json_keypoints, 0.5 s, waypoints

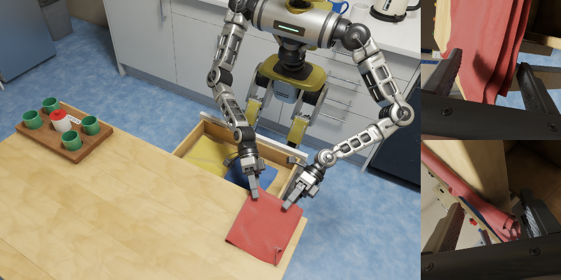R 590 153 800, 65 61 -46, -57 -1 -82, 68. L 581 252 796, 89 -21 -39, -40 -1 -92, 66. Base. Camera 1186 333 1691, -59 -36 -72, -53 85 1
{"right": {"points": [512.9, 79.4, 854.4, 615.6, 153.2, 835.8, 565.0, 152.7, 763.6]}, "left": {"points": [473.7, 277.1, 843.0, 563.7, 251.3, 756.5, 598.4, 251.8, 835.4]}, "base": [0.0, 0.0, 0.000]}

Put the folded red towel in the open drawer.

{"right": {"points": [502.7, 79.9, 859.8, 589.8, 153.0, 818.2, 571.1, 152.7, 791.3]}, "left": {"points": [466.8, 277.4, 849.6, 567.9, 251.8, 788.3, 580.5, 252.0, 816.7]}, "base": [-0.2, 0.1, 0.000]}
